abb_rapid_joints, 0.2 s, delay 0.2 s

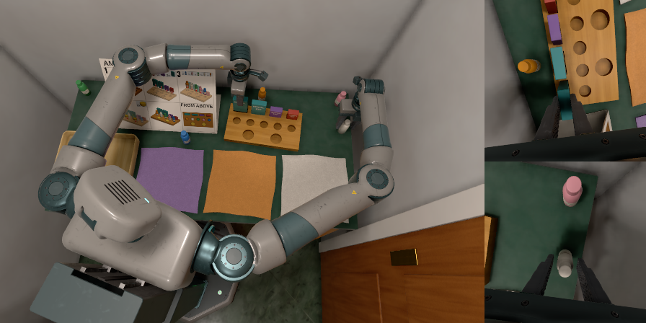R joints 86 46 -91 62 -91 85 -3, 726 -471 52, 0 0 -100, 31 -95 0, 49. L joints 91 8 -92 76 -89 88 -11, 661 -39 102, 1 -1 -100, -98 -19 0, 21. Torso joints 630. Base. Camera 57 -270 1161, 32 12 -94, 35 -94 0
T_ROB_R: MoveAbsJ [86.2,46.4,-91.2,61.8,-90.7,85.0,-2.5], vmax, fine, tool0;
T_ROB_R: g_MoveTo 48.7;
T_ROB_L: MoveAbsJ [91.1,7.7,-92.0,75.9,-88.9,87.9,-10.6], vmax, fine, tool0;
T_ROB_L: g_MoveTo 21.0;
Set_torso [629.9];
Set_base [0.0,0.0,0.0];

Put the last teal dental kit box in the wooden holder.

T_ROB_L: MoveAbsJ [90.7,7.8,-92.2,76.0,-89.2,87.6,-10.2], vmax, fine, tool0;
T_ROB_L: g_MoveTo 18.1;
Set_base [0.0,-0.1,0.0];
